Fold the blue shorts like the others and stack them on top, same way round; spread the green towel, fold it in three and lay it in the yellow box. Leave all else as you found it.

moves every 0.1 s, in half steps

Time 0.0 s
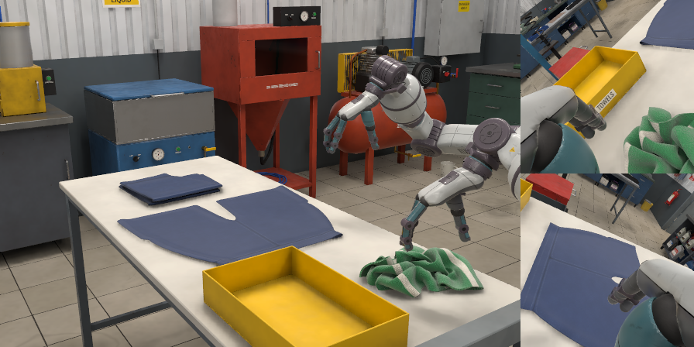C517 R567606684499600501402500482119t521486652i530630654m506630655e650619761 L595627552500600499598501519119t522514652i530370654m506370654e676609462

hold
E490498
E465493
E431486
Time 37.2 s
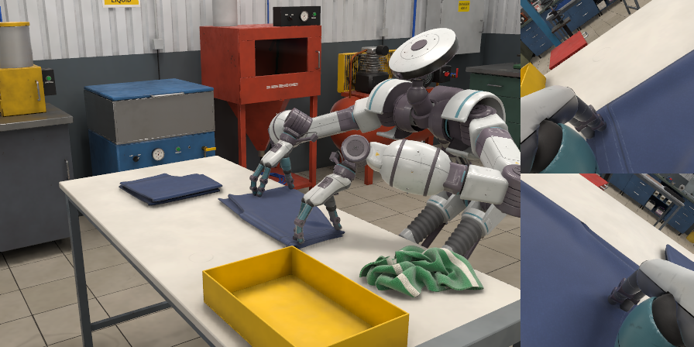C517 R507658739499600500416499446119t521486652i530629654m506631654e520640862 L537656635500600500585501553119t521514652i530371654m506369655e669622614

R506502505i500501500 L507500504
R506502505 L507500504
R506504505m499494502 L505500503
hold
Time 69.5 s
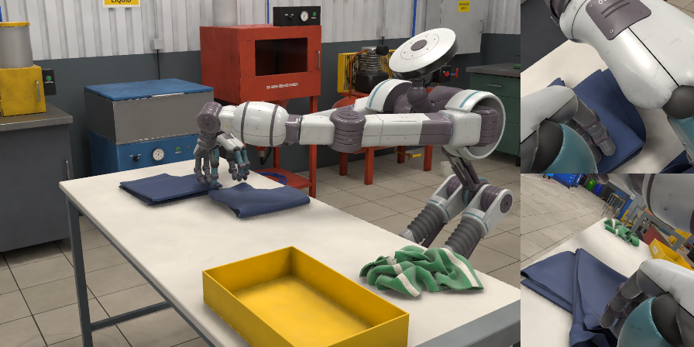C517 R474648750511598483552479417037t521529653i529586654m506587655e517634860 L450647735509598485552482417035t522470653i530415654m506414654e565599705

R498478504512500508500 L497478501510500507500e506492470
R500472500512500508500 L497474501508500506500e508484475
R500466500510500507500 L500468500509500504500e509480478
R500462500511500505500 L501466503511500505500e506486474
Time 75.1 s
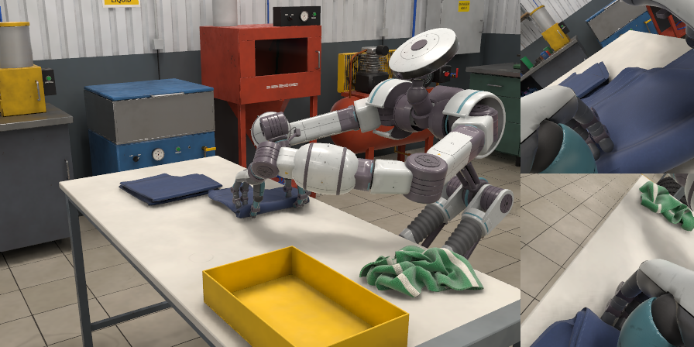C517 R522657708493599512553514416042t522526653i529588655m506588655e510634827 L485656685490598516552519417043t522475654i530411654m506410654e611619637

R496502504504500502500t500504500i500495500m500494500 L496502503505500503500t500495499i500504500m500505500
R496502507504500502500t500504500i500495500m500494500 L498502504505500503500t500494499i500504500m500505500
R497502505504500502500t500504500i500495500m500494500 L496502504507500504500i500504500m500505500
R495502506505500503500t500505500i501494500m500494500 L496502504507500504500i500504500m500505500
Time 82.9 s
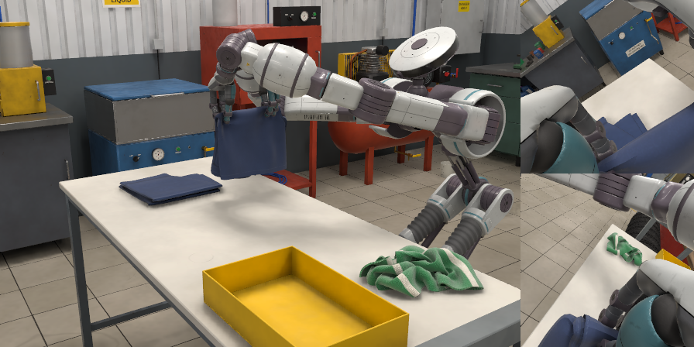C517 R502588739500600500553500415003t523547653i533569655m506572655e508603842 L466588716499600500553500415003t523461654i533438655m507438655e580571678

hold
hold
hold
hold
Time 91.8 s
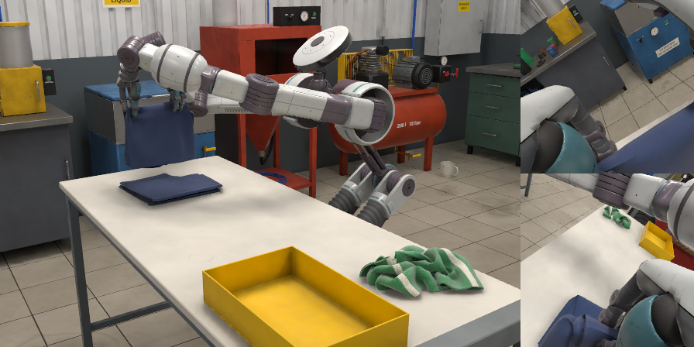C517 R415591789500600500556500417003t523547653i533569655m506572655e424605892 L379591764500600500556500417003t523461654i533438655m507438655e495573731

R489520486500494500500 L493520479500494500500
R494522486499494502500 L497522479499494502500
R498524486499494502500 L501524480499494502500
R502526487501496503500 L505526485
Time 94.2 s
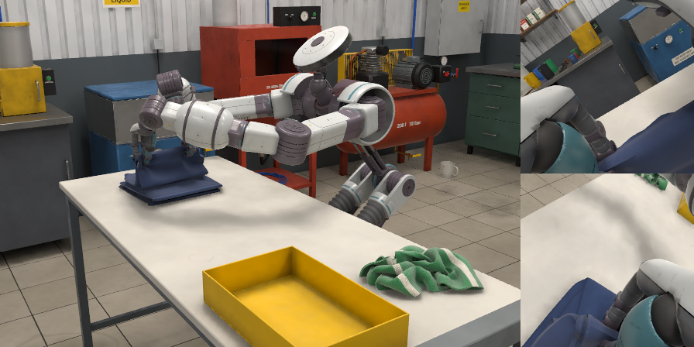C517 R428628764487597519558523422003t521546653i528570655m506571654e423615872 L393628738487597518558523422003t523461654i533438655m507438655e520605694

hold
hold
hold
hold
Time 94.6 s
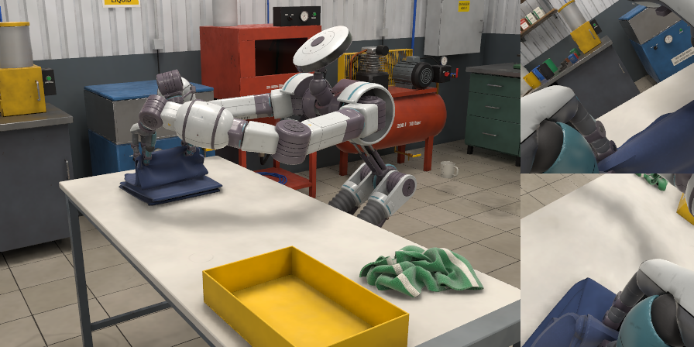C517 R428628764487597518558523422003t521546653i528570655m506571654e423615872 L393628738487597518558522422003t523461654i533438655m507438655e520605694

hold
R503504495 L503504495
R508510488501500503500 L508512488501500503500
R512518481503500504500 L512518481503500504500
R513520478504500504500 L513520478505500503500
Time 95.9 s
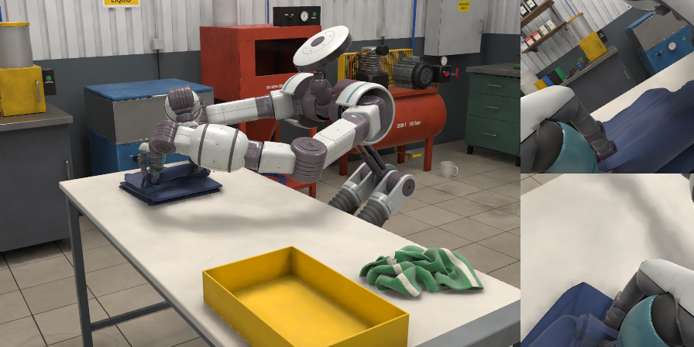C517 R436641751480594527557533425003t521546653i528570655m506571654e425619858 L401641725480594526556533424003t523461654i533437655m507438655e533619686

R515526479506500505500 L513530478507500504500
R512526481504500504500 L513526479505500503500
R511520483503500504500 L511524483505500503500
R508518488504500502500 L507520486
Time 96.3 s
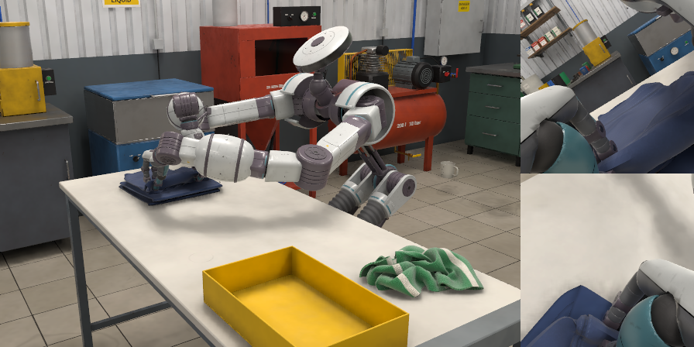C517 R438646747477592530555538426003t521546653i528569655m506571654e425619853 L403646721477592531555538426003t523461654i533437655m507438655e537624684

R504512493 L504516491502500501500
hold
hold
hold
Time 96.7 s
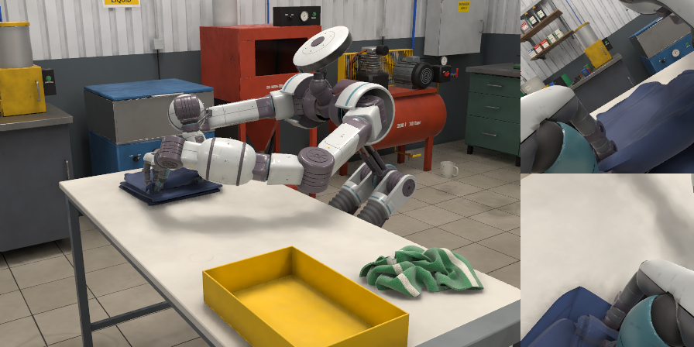C517 R439647746477592531555539426003t521546653i528569655m506571654e426619852 L404647720477592532555539426003t523461654i533437655m507437655e538626684

R503500495 L501504494
R504498491 L504502488e506494496
R509498487501500503500 L507502486500500500500e510494494
R510496485 L509500482e510496494
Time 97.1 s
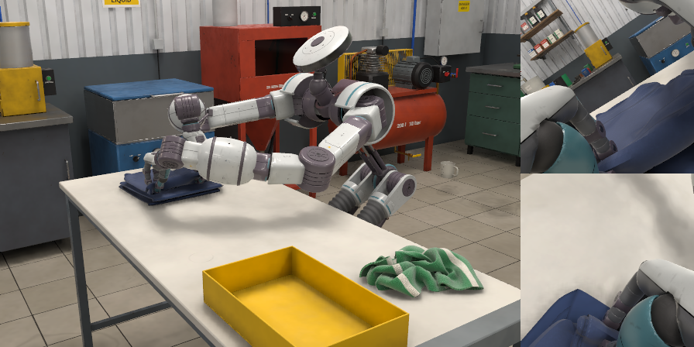C517 R440647745476592531555539426003t521546653i528569655m506571654e426619850 L405647719476592532555540426003t523461654i533437655m507437655e538625683

R511496483502500501500 L509500482502500501500e510500494
R508496484 L510498480
R510496485 L509500482
R506496487 L507498486
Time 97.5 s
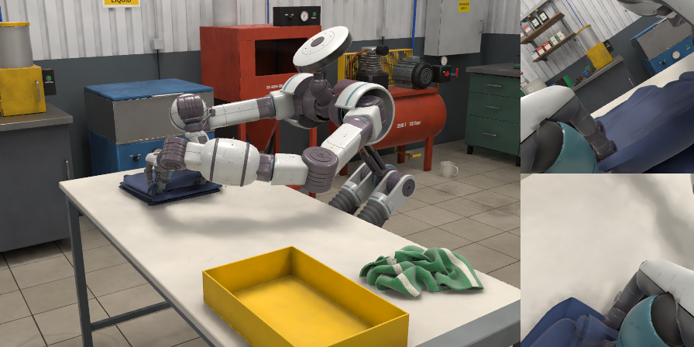C517 R442646741476592532555540427003t521546653i528569655m506571654e427618846 L407646716476591533555541427003t523461654i533437655m507437655e541625682

hold
R501500498
hold
hold
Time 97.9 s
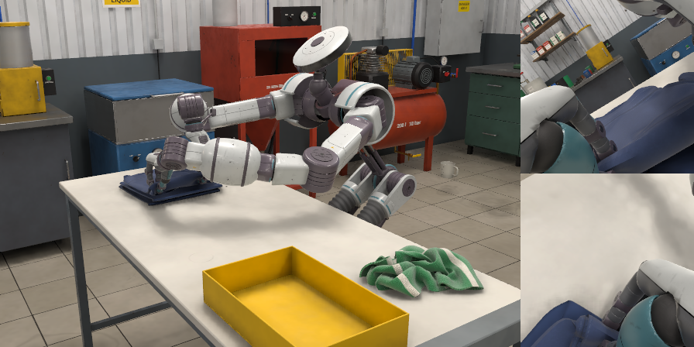C517 R442646741476592532555540427003t521546653i528569655m506571654e427618846 L407646715476591533555541427003t523461654i533437655m507437655e541625682

R500500500502500501500
hold
hold
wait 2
R501500498498500499500t504525490i501482492m500493496 L502502496t501471490i496517493m499509495
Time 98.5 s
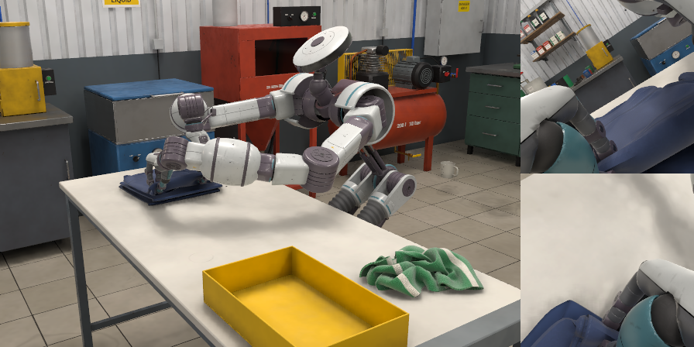C517 R442646741476591533555541427003t521546653i528569655m506571654e427617845 L407646715476591533555541427003t523461654i533437655m507437655e541625682

Rt502509496i502496497m500504499 L502500496498500499500t500486495i497501498m499495498
R502500496498500499500t501485500i502517500m500516500 L502500496t498509500i499478501m499473502
R502498496498500499500t500474501i501523500m500522501 L502500496496500498500t499520500i500473500m500470500
R503498495498500499500t500471501i500526500m500520501 L503500495t499524500i500471499m500476499
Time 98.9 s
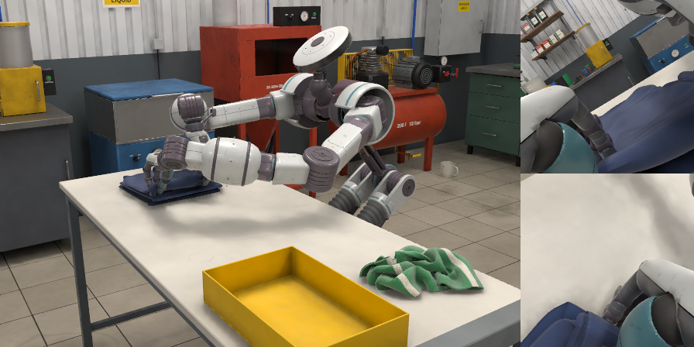C517 R443646740476592532555539426029t522534653i530583655m506585654e427618845 L408646714477592531555539426030t522467653i530419656m506415656e541624682

R503498495496500498500t500484500i500514499 L502496496498502499500t500514499m500488498
R503498495t500495500i500505500m500504500 L503496495498502499500t500504499i500493499m500496499
R503496495499500497500 L503496495496500498500t500499500m500499500
R505496494499500497500t500501500i500499500 L505496494i500501500
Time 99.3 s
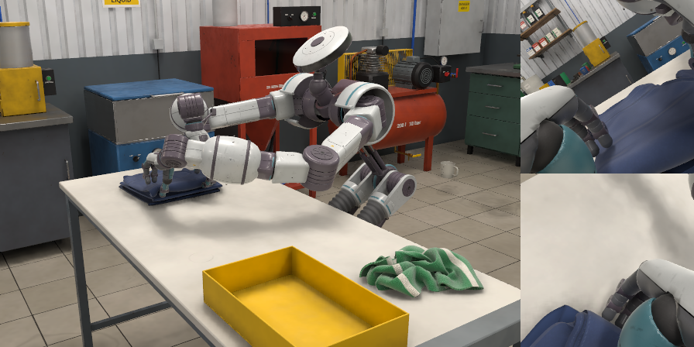C517 R443645739478593530555538426057t521519653i530597655m506597655e427618845 L408645713478593530555537425057t522481653i530403654m506404654e541623682

R506496492496500498500i500499500 L505496494498500499500
R506496492 L504496491498500499500
R504496491498500499500 L504494493497500496500
R504496491499500497500 L504494491
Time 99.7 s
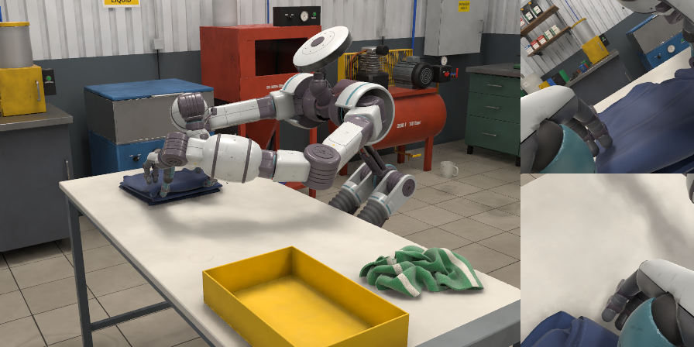C517 R444644737478593529556536425056t521520653i530596655m506597655e427618844 L409644711479593528556535425056t522480653i530404654m506404654e542622681

R506494492497500496500 L506494492496500498500
R506494492495500497500 L506494492495500497500
R506492492493500496500 L506490492494500495500
R504490491494500495500 L505490489494500495500
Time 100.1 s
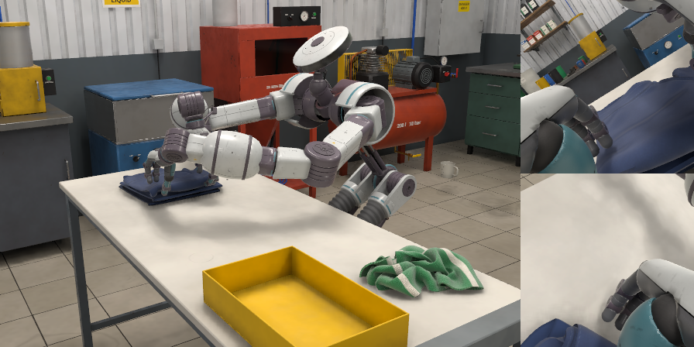C517 R446643735481595526556532424056t521520653i530596655m506597655e428619843 L411643709481595525557532424056t522480653i530404654m506404654e542620681

R505488489494500495500 L506488487494500495500
R509486487494500495500 L509486487494500495500
R510484485494500495500e501494498 L509482487494500495500
R510480485492500494500 L510480485492500494500
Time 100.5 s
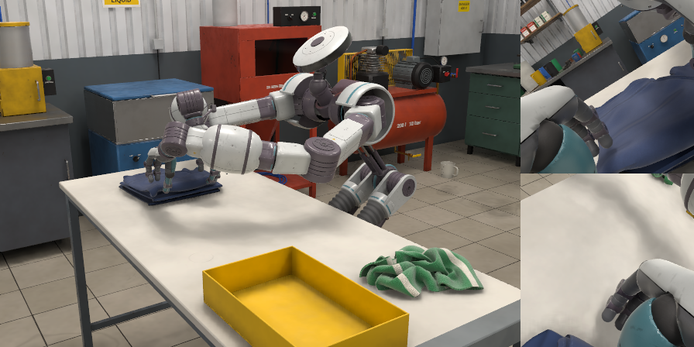C517 R448640732485596521558526423056t521520653i530596655m506597655e428619842 L413640706485597521558526423056t522480653i530404654m506404654e542616680

R510478485492500494500 L511476483491500496500
R512476481492500494500 L512474481492500494500
R513470478492500494500 L513470479492500494500e500462496
R514464476492500494500 L513464478490500493500e499460497
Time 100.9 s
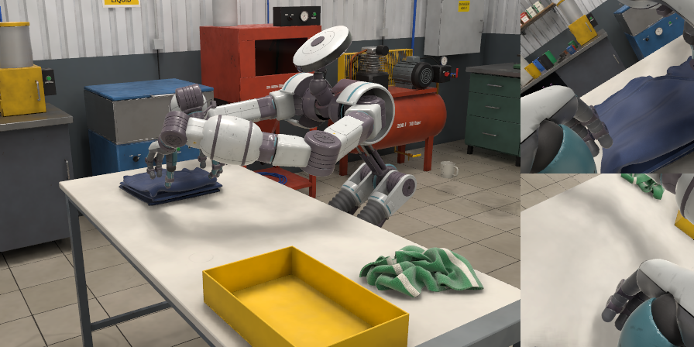C517 R450635728489598515559519421056t521520653i530596655m506597655e428618840 L415635702489598515559519421056t522480653i530404654m506404654e542610679

R516460477492500494500 L517460475490500493500e496464498
R517458475489500495500 L515458474492500494500e498466499
R514462476491500496500 L514460476494500495500
R510474485 L510474485496500496500
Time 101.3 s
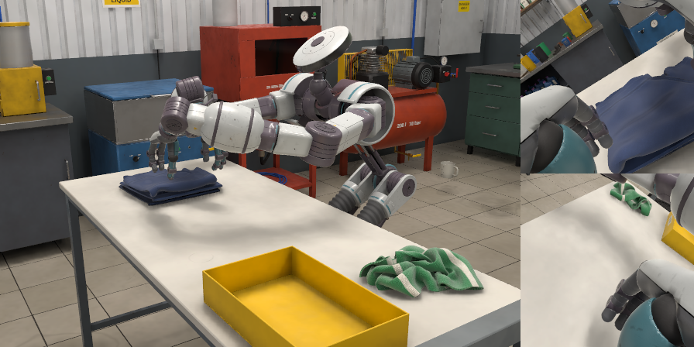C517 R454626723493599509559512420056t521520653i530596655m506597655e429616837 L419626697493599509559512420056t522480653i530404654m506404654e542603679

hold
hold
hold
hold
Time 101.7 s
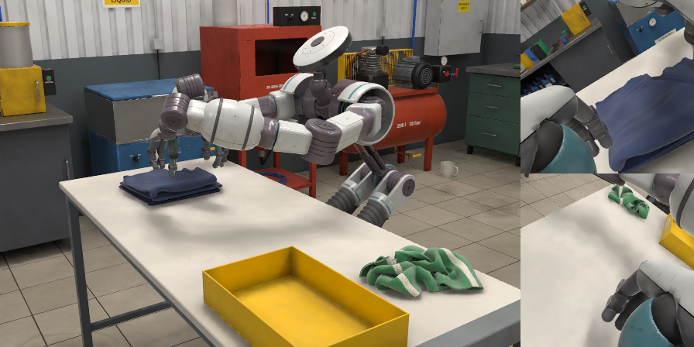C517 R454625722493599509559511420056t521520653i530596655m506597655e430616836 L419625696494599509560510420056t522480653i530404654m506404654e541602679

hold
R500500500
B500502500
B499504500
B499506500
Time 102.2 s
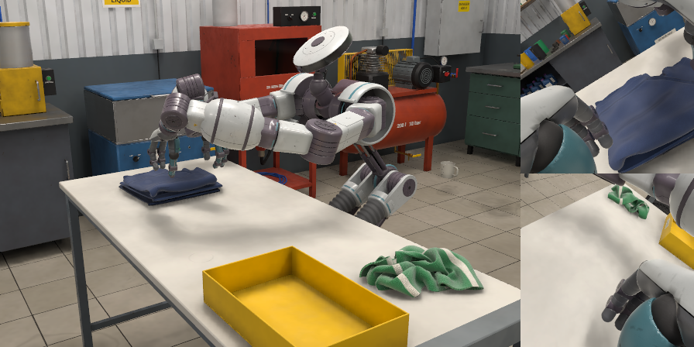C517 R455625721493599509559511420056t521520653i530596655m506597655e430616835 L420625695494599508560510420056t522480653i530404654m506404654e542602679

B499508500
B499511500
B498513500
B498515500
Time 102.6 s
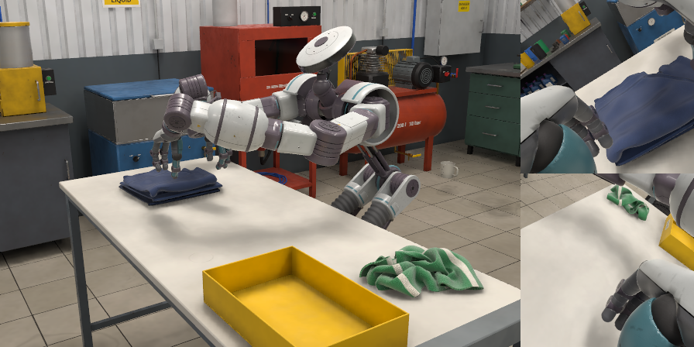C517 R458625717493599509559511420056t521520653i530596655m506597655e433616832 L423625691494599508560510420056t522480653i530404654m506404654e545602675

B498516500
B498518500
B497520501
B497522501
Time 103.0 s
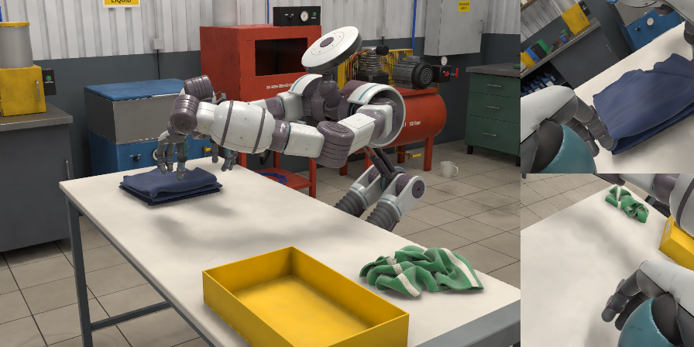C517 R463625711493599509560511420056t521520653i530596655m506597655e438616826 L428625685494599508560510420056t522480653i530404654m506404654e550602669

B497524500
B497526500
B496528500
B496529501
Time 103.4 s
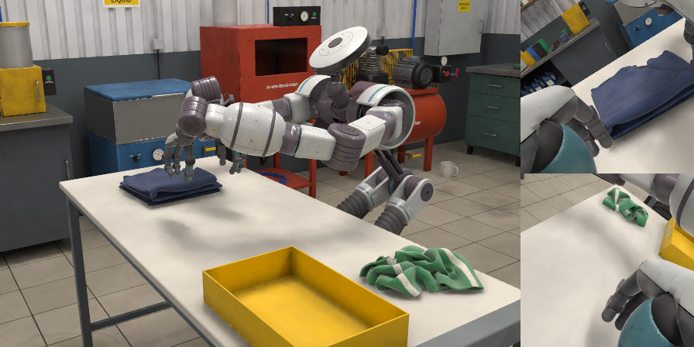C517 R470625702493599509560511420056t521520653i530596655m506597655e444616817 L435625676494599508560510420056t522480653i530404654m506404654e557602661

B496530501
B496532501
B496533500
B496535500
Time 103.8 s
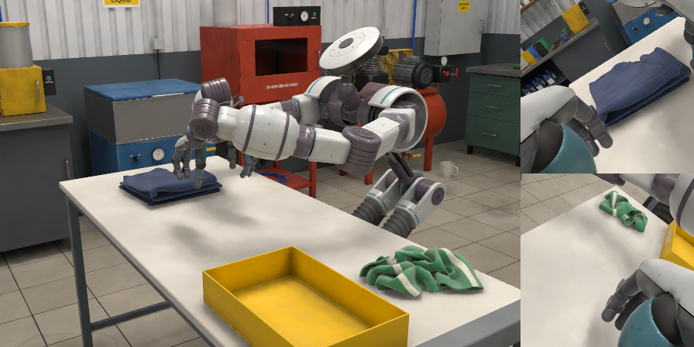C517 R479625692493599509560511421056t521520653i530596655m506597655e453616807 L444625665494599508560510421056t522480653i530404654m506404654e565602651

B495536500
B495537500
B495538501
B495539501
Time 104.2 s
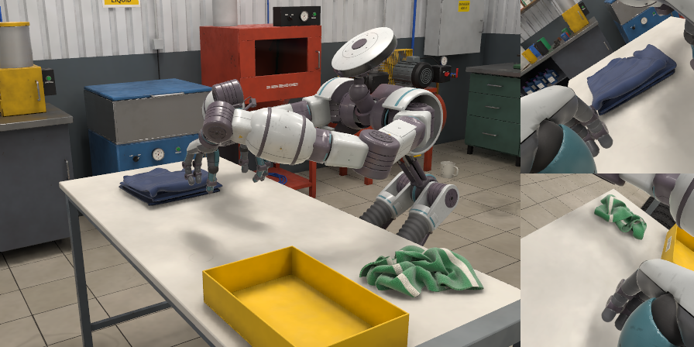C517 R490625679493599509560511421056t521520653i530596655m506597655e463616795 L455625653494599508560510421056t522480653i530404654m506404654e576602638

B495539501
B495540500
B495541500
B495541500
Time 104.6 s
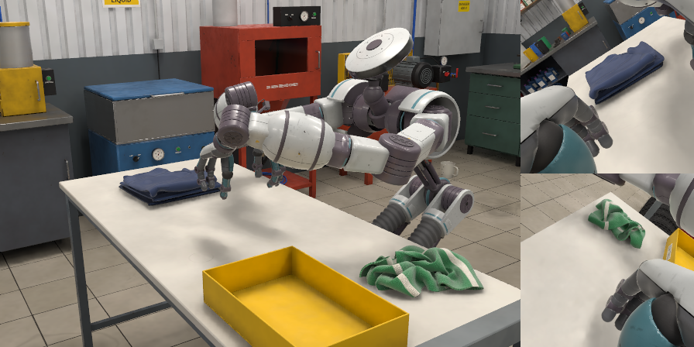C517 R500625666493599509560511421056t521520653i530596655m506597655e474616781 L466625640494599508560510421056t522480653i530404654m506404654e587602625

B494541501
B494542501
B494542501
B495542500
